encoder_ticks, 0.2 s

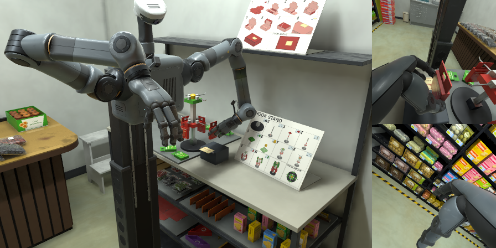R joints 1 122 16 124 100 -56 46, 525 -303 520, 0 0 -100, 100 0 0, 96, tips 17 -13 122, 29 106 123, 6 107 125, -18 107 121. L joints -1 111 -82 101 -37 64 65, 27 442 158, -73 -2 -69, -13 99 10, 33, tips 16 -12 124, 26 -78 125, 6 -45 63, -14 -43 57. Torso joints 858. Base. Camera 1100 -736 806, -70 63 -35, 67 74 -1
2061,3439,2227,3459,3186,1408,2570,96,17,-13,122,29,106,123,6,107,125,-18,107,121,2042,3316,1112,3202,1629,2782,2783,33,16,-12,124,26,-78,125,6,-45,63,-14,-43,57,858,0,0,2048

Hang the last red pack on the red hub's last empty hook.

2059,3440,2227,3457,3186,1410,2569,96,17,-13,122,29,106,124,6,107,125,-18,107,121,2019,3313,1092,3196,1639,2746,2719,18,18,-23,123,25,-68,124,6,-45,63,-13,-43,57,858,0,0,2048
